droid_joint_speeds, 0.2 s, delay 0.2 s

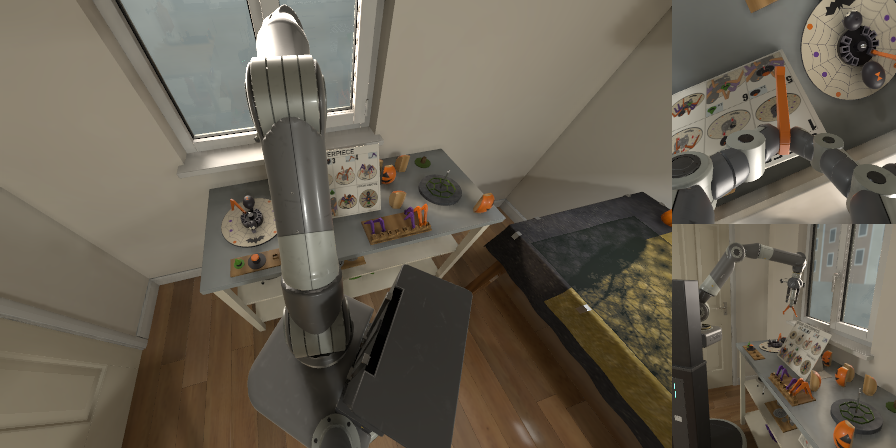R joints 55 28 1 70 -28 106 -104, 425 -458 391, 4 14 -99, 96 26 7, 1, tips 0 -14 175, 30 103 173, 0 11 177, -30 96 176. Torso joints 788. Base. Head -63 53. Camera -26 90 829, 27 -54 -80, -89 -45 0

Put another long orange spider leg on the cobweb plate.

[-0.20, 0.32, 0.22, -0.38, -0.08, 0.02, 0.66, 1.00, 0.000, 0.000, 0.000, 0.000, 0.000, 0.000, 0.000, 0.000, 0.000, 0.000, 0.000, 0.000, 0.000, 0.000, 0.000, 0.00, 0.00, 0.00]
